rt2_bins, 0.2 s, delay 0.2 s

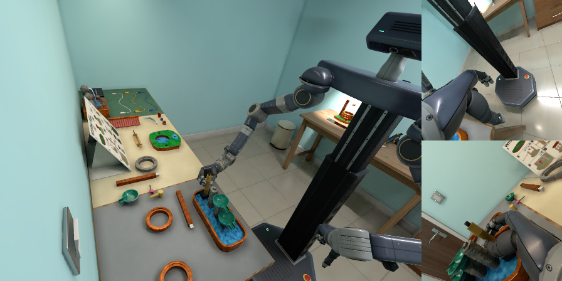R 499 -256 104, 50 86 -9, 86 -50 -1, 13, tips 21 31 124, 29 59 125, 10 60 125, -10 43 56, -22 41 51. L 293 214 151, -2 0 -100, 85 52 -1, 80, tips 15 1 124, 24 -94 126, 7 -94 126, -10 -40 66, -21 -39 59. Base. Camera 904 294 789, -48 -69 -55, -86 49 14

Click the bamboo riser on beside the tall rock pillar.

0 128 128 129 128 128 128 255 128 121 131 128 131 129 128 132 130 128 128 128 128 128 128 128 128 128 128 128 128 42 128 128 128 128 128 128 128 128 128 128 128 128 128 128 128 128 128 128
